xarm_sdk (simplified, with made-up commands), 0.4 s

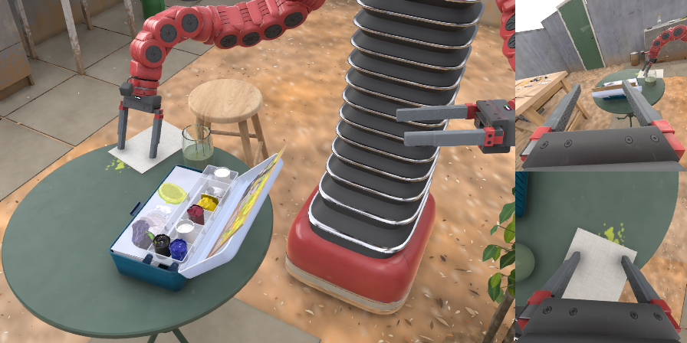R 592 -457 17, 44 5 -89, 12 -99 0, 80. L 664 164 346, 38 -91 -13, -91 -35 -23, 80. Camera 1256 246 741, -66 -37 -65, -49 87 0
right.set_servo_cartesian([591.8, -457.4, 17.5, 179.9, -26.6, 6.8])
right.set_gripper_position(847)
left.set_servo_cartesian([664.3, 163.7, 345.6, -120.3, -74.6, -127.8])
left.set_gripper_position(850)

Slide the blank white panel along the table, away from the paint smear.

right.set_servo_cartesian([564.0, -425.5, 12.5, 180.3, -26.0, 11.5])
right.set_gripper_position(850)
left.set_servo_cartesian([664.6, 163.9, 345.5, -120.3, -74.5, -127.8])
